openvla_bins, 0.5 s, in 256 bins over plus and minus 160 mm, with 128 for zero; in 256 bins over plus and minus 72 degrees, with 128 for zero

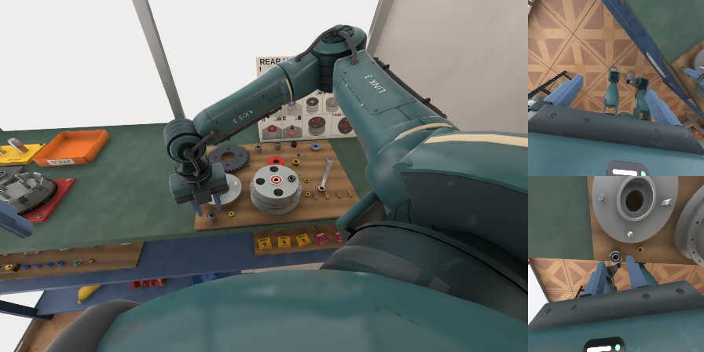R -139 81 496, 0 68 73, 93 -27 25, 36. L -353 91 221, 0 69 73, 79 -45 42, 110. Base. Head -38 47. Camera 484, 0 -69 -73

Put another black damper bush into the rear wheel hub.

128 141 143 128 128 128 83 128 128 128 128 128 128 255 128 128 128 128 128
